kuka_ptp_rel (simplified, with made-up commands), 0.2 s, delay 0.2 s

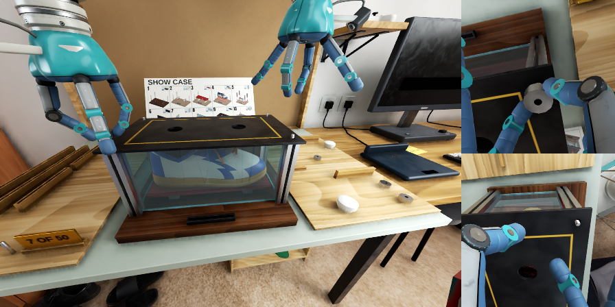R joints 73 85 -58 126 102 -91 -48, 363 -325 262, 1 0 -100, -27 96 0, 34, tips 0 -24 123, 96 0 109, 0 24 123, -93 0 112. L joints 130 13 -132 79 -25 51 147, 462 0 208, 0 0 -100, -13 99 0, 16, tips 0 15 122, 83 0 119, 0 -15 123, -75 0 122. Torso joints 437. Base. Head -32 29. Camera 154 -48 296, 74 -47 -48, -53 -85 0

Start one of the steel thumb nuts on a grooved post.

R: PTP_REL {A1 0.20, A2 0.13, A3 0.14, A4 -0.07, A5 0.27, A6 -0.17, A7 -0.10}
L: PTP_REL {A1 -0.93, A2 0.50, A3 1.24, A4 0.04, A5 -2.19, A6 0.28, A7 1.42}
L: GRIP(1.5)
SET_torso({t1 -2.0})
